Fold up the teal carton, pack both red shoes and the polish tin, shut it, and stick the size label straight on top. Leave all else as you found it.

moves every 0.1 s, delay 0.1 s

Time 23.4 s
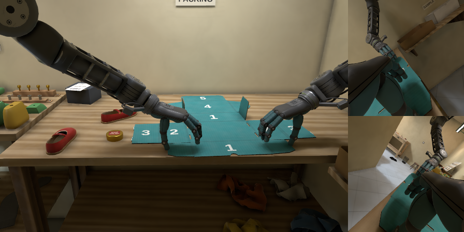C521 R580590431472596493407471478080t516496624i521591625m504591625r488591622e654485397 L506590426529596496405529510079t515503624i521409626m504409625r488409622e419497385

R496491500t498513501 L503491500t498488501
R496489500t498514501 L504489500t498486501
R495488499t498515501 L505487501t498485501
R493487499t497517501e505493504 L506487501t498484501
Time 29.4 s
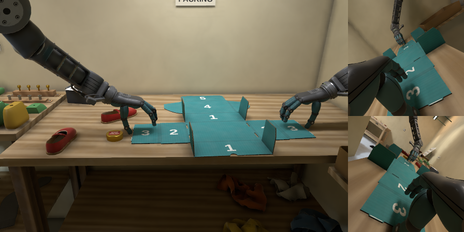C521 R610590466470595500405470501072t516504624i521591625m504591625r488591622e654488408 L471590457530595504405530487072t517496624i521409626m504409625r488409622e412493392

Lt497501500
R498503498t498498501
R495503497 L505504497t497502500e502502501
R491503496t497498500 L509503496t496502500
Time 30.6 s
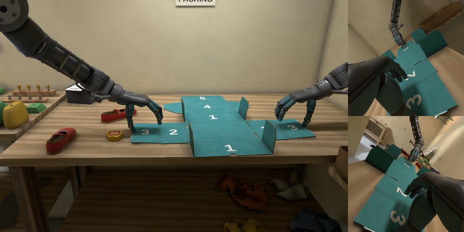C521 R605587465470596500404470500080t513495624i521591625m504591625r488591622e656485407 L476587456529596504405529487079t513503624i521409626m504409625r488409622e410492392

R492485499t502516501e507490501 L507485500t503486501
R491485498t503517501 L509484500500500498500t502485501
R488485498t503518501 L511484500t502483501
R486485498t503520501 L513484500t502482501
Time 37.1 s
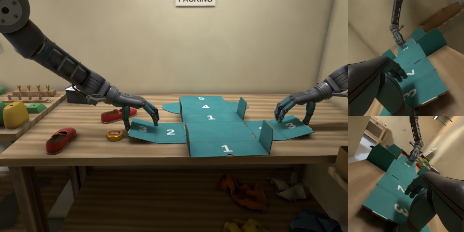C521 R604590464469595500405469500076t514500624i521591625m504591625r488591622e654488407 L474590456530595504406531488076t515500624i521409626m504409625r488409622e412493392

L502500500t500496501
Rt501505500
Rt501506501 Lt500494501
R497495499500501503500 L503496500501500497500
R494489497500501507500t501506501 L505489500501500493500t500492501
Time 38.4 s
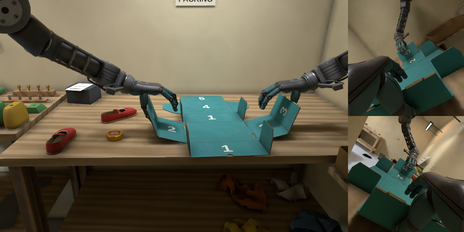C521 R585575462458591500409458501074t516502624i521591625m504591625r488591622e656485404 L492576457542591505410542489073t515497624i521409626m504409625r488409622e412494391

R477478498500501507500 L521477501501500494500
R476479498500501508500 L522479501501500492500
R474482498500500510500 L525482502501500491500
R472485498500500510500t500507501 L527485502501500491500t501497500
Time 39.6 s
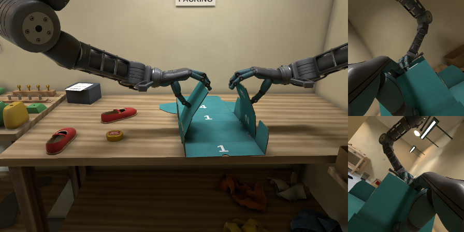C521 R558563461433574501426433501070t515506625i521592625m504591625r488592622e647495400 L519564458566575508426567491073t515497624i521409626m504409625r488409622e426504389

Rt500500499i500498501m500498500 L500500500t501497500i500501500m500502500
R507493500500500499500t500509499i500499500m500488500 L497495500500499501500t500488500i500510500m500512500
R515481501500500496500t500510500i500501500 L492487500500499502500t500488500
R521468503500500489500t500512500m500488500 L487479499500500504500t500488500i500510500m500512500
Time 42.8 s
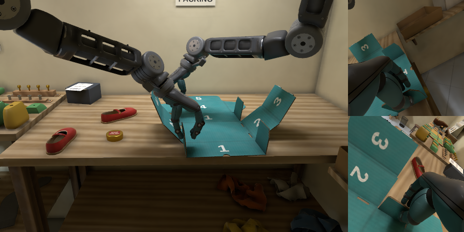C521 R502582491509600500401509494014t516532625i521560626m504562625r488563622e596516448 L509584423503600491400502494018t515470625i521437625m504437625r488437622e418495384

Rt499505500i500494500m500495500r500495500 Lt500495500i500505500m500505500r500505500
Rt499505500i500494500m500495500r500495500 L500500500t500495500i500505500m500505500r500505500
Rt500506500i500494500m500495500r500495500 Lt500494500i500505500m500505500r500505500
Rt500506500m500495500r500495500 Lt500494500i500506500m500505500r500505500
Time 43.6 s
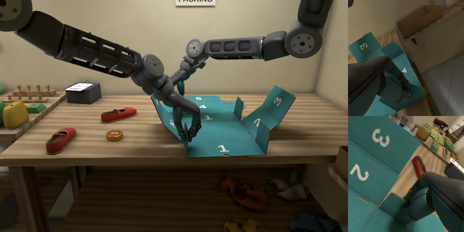C521 R502582491509600500401509494000t515538625i521551626m504553624r487551623e596516448 L509584423503600491400502494000t515462625i521448626m504447625r487448623e418495384

Rt505538480i497479490m500493496r501493496 Lt504464480i499518490m500508495r501506497
Rr501492496 Lt504467482
Rt505536481m501493496 Li499519491m501509496r501507497
R500500500500500500500r502492496 L500499501t505467483
R500499500500499500500 L500494506504503501500
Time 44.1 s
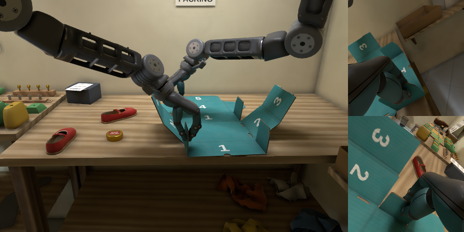C521 R502582491509600500401509494000t515540625i522551626m504552624r486552623e596516448 L509584423503600491400502495000t515459624i520447625m504447625r487447622e418495384

R501498498500499501500 L500489511509507503500
R501496496500498502500 L500488517513510503500
R502495492500497503500 L501488522514511502500
R503494489500496503500 L499491527516511502500
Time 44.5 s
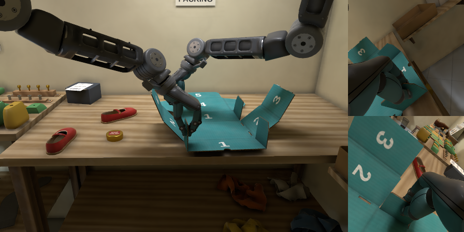C521 R502581491507600501401508491000t515539625i522551626m504552624r487551622e598516448 L509580427500600503400499506000t518459624i520447625m504448625r487449622e417495386

R504492486499495504500 L498496531517508502500t500469483i499521490
R504491482499493504500i497478489m501495498r501494497 L498501530517505502500t497470484i499523489
R506491477499491504500 L498506530517502502500e507504497
R506493472499490503500 L498511526515500502500t494472484i498524488m501508495
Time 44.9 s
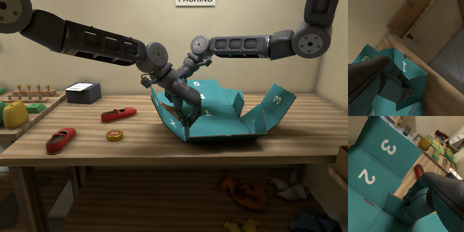C521 R503577487502600504402502483000t514540625i521552626m505552623r487550621e603515446 L509578439499597525401495516000t522456623i521445626m504448625r488451621e417496388

R507497468500490501500 L498513518511500502500
R506501466500493500500 L498511513507500501500
R504505470500497500500 L498504515505500500500
R502509485500500500500i498476488r501497499 L497500527t494473485i498526487r500501500
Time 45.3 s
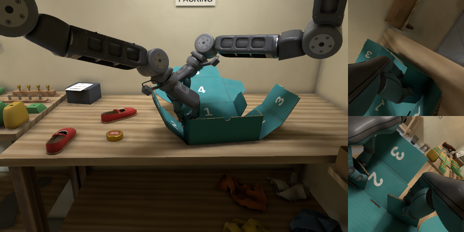C521 R505576476499600506404501472000t513540624i520553626m505551623r487549621e608516442 L508581446498593537402492516000t521456623i521444626m505448624r488453620e419498388

R501511504500501499500 L497500539502501501500
R501509523500502499500 L497500549t493473485
R501509535 L497500553502502500500
R501508541499501500500 L497500554t492472485i497525487e504515536
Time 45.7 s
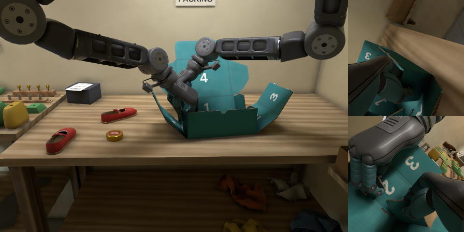C521 R506579481499600508403501474000t514540624i522552626m505551623r487549621e606515445 L508581460498593538402491517000t521457623i522444626m505449624r488453621e419503400

R501507546 L496500557502501501500e508514535
R501506548499501499500 L497500557501501501500t491472485m500507496e509513537
R501506549 L498499558e510511539
R501506549499501499500 L497500557502501500500e511509538
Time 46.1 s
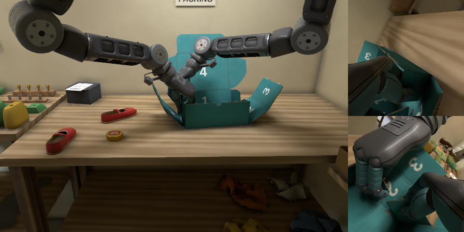C521 R505579501499600508403501475000t514540624i522553626m505552623r487549621e598512456 L507582481499593537402492519000t520457623i521445626m505449624r488453621e423508415

R501507548t507535481i497475487r501496498 L497499556t490472484e512507537
R501506547499501499500 L497499554e513506536
R501506545 L498499552e515505535
R501505541 L498499547e514504531
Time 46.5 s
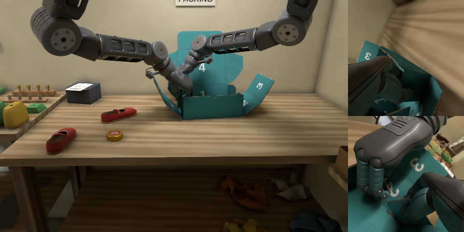C521 R505580522500600508403502476000t515541624i521553626m505552624r487549621e588506468 L507582503500592538402492520000t520457623i521445626m505448624r488453621e428511429

R501505533 L499499540t489472484
R501504519 L499499525
L499499511
L499500503
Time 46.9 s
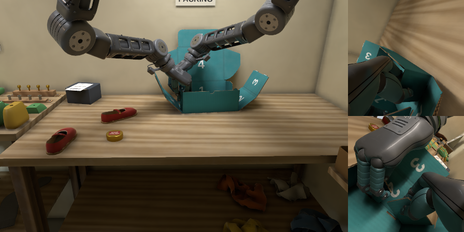C521 R505580534500600508403502476000t515541624i521553626m505552624r487549621e580500474 L507581515500592538402492520000t519457623i521445626m505448624r488453621e431511436

hold
hold
hold
hold
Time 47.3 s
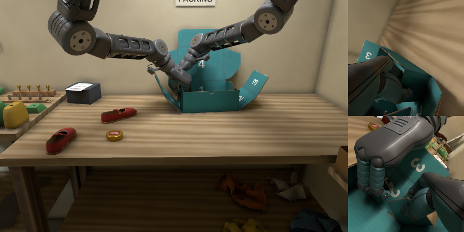C521 R505580534500600508403502476000t515541624i521553626m505552624r487549621e580500473 L507581515500592538402492520000t519457623i521445626m505449624r488453621e431511436

Re504505501 L499499503e499504501
R501503497i498474487r501498499e507510501 Le498508501
Re508514500 Lt489472485i498526487e496511501
R501503497498500500500e508515500 Le496512502
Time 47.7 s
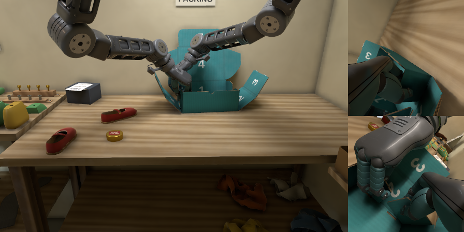C521 R505580534500600508403502476000t515541624i521553626m505552624r488549621e582504474 L507581515500592538402492520000t519457623i521445626m505449624r488453621e430514436

Re509517500 Le496514502
R501502497e509519501 Le495515502
Re509520501 Le495517502
Ri498473487m499496499r500498499e509520501 Le495518503
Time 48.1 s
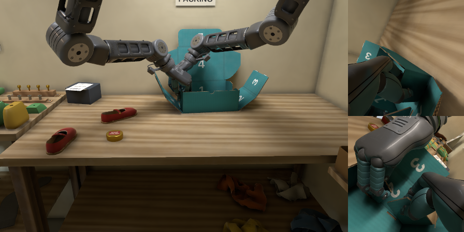C521 R505580534499600508403501476000t515541624i521553626m505552624r488549621e586511474 L507581515500592538402492520000t519457624i520445626m505449624r488453621e428520436

Re508520502 Le495518503
Re508520502 Lt489472484i498527486m500506497e495518503
Re507520502 Le496518504
Re506519502 Le496518504
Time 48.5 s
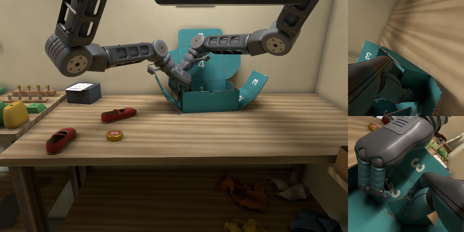C521 R505580534499600508403501476000t515541624i520554627m504552624r488549621e590520475 L507581515500592539402492520000t519457624i521445626m504448624r488453621e426528437

Re506518503 Le497518504
R500503498e505517503 Le497517505
Re504516502 Le497515505
Re503513502 L498499503e498512504
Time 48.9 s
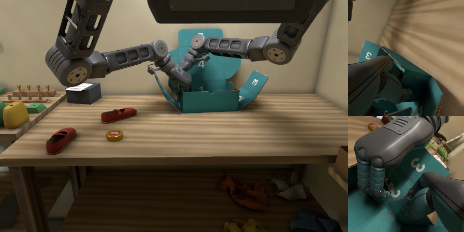C521 R505580534499600508403501476000t515541624i520554627m504552624r488549621e592527477 L507581515500592539402492520000t519457624i521445626m504448624r488453621e424535438

R501503498e502511501 Le499510504
Re502509501 L499500503e499508504
Le500506503
hold
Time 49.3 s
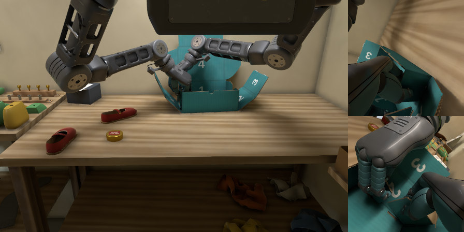C521 R506580534499600508403501476000t515541624i520554627m504552624r488549621e593531477 L507581515500592539402492520000t519457624i522445626m504448624r488452621e424539439

hold
hold
Rt506534482i498472486m501495497r500499500
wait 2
R500503508501500500500 L499501515
R500503518504500500500r501497499 L498501528
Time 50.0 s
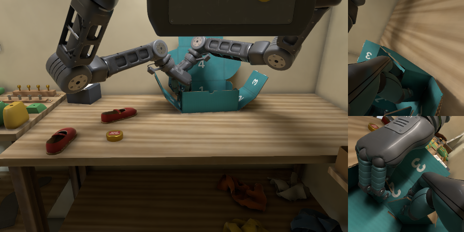C521 R506580534499600508403501476000t515541624i521553627m504552624r487550621e593530478 L507581516500592538402492520000t519457624i522445626m504448624r488452621e424539440

R501502527505500499500 L498501538
R501502529505500499500 L498501541501500501500
R500501528506500500500 L498501542
R500500528506500500500 L498501542
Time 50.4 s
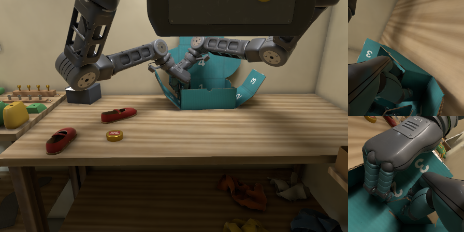C521 R506581546500599516403504477000t515541624i521553627m504552624r488550621e588526482 L507582529500592538402492520000t519457624i522445626m504448624r488452621e430539451

R499499526505499500500 L498502540
R498499522504499500500 L497502535
R498498511 L497503523
R498498501501500500500 L498503512
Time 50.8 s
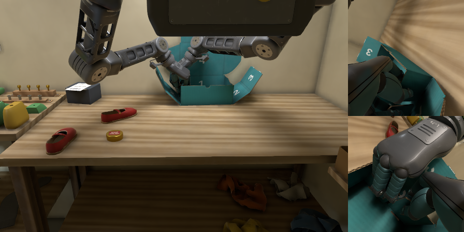C521 R507581558500597524403506477000t515541624i521554627m504552624r488549621e583522485 L507582543500592538402492520000t519458624i522446626m504448624r488452621e435537459

Rm500496499r499500500
Lt501468483i498520490m500507496r501504498
Rt505527488i498479491m500497499r500499500
Rt501509497i500492497m500499499r501500500
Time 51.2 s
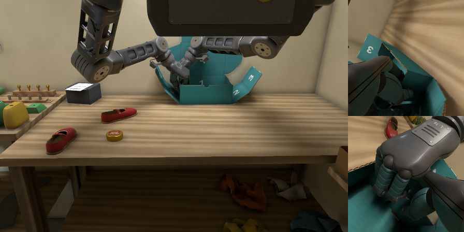C521 R507581558500597525403506478000t515540624i521553627m504551624r487549621e584522485 L507582543500592538402491520000t520458624i520446626m504448624r488452621e435537459

Rt500499500i500501500m500501499r501501500
Rt500498500i499505501m500504500r500504500
Rt500497499i499506500m500506500r500506500
Rt500486499i500516499m500513501r500514501
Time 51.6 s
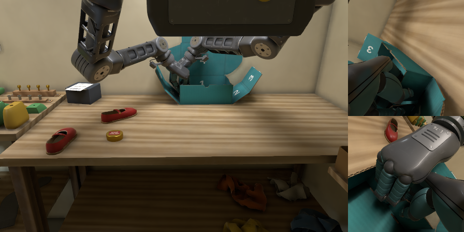C521 R506581557500597524403506477003t515537625i521557627m504554624r488551621e584522485 L507582544500592539403491521000t520457624i519446625m503448624r488451621e436537459

Rt500475499i499522498m500524501r500525501
Rt500472500i500524499m500528502r500529501
Ri500519499m500518501 Lt499469483i500521490r500503498
Rm500511500r500512499
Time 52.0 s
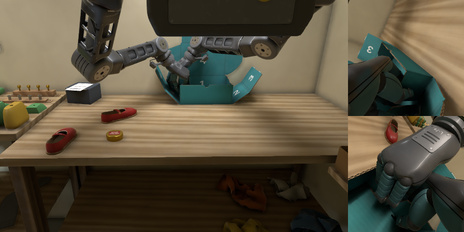C521 R506581557500597524403506477055t514511624i521581626m504581626r488579623e584522485 L507582544500592539403491521000t520457624i519446625m503448624r488451621e436537459

Rr500507499
Ri500501500
hold
Rm500501500 Lt497469483r501503499
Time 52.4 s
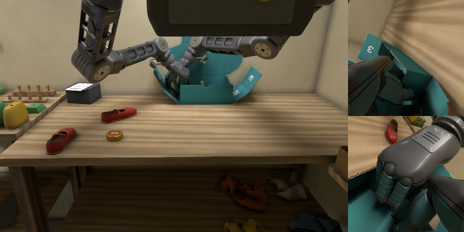C521 R506581557500597524403506477067t514505624i521588625m504588625r488589621e584522485 L507582544500592539402491520000t520457624i522446626m503448624r487451621e436537459

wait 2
R500497500
R500487498
R501476497
R503468495
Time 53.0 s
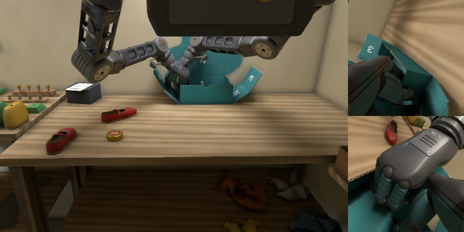C521 R506577556500597524403506477068t514505624i521588625m504588625r488589621e586522485 L507582544500592539402491520000t520458624i522446626m503448624r488451621e436537459

R507465494499501501500
R521464491499503502500 Lt500469483
R534460488499505504500
R547467486499507503500
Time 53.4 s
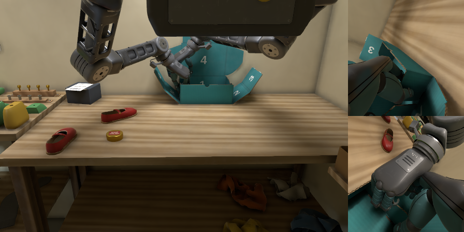C521 R512563553500597524402504481067t514505624i521588625m504588625r488589621e598524483 L506582544499591541402491520000t521457623i522445626m503448624r488452621e435537459

R553472488498507503500
R554474488498507503500
R555475490498508503500 L500502502
R557480492498507504500
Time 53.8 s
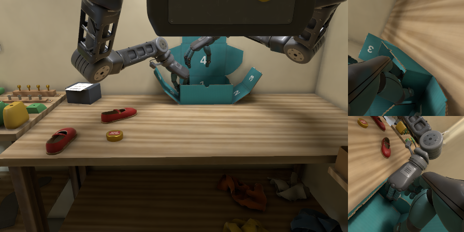C521 R534551547497598522400499491067t514505624i521588625m504588625r488589621e619525476 L506582544500592539402491520000t521457623i522445626m503449624r488452621e435537459

R559486496498504504500
R560494500499502503500
R561500503499501503500
R561504505499500504500
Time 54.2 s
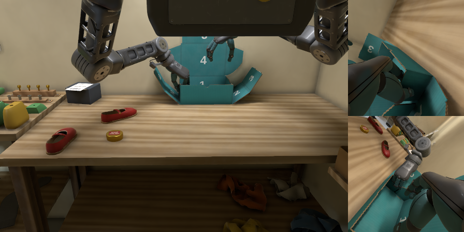C521 R559546545493598521400494497067t514505624i521588625m504588625r488589621e635523466 L506582544500592539402491520000t521457623i522445626m503449624r488452621e436537459

R561505506500499504500
R561506506500499504500
R562506506500499503500
R562506507500499503500
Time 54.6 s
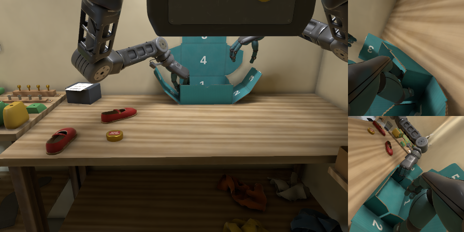C521 R585549547487597520401487496067t514505624i521588625m504588625r488589621e644520458 L506582544500592539402491520000t521457623i522445626m503449624r488452621e436537459

R560507507500499504500
R553516505499499506500 Lt498469483
R543525504499499508500
R523537503500498511500e492507504
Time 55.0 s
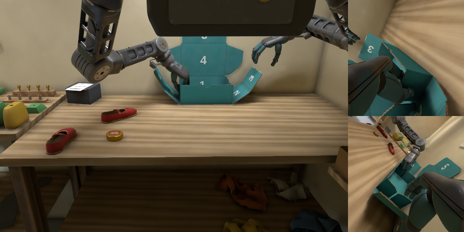C521 R608554548479596519402479494067t514505624i521588625m504588625r488589621e647519456 L507582544500592539402491520000t521457623i522445626m503449624r488452621e436537459

R506545503500498512500e485512508
R498543502500498511500
R497535501500498509500
R499520500500499505500
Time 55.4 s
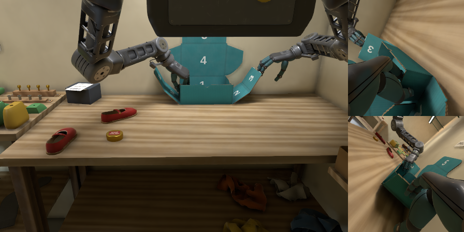C521 R611571549462591519408463491067t514505624i521588625m504588625r488589621e640524460 L506582544500592539402491520000t521457623i522445626m503449624r488452621e436537459

hold
hold
hold
hold
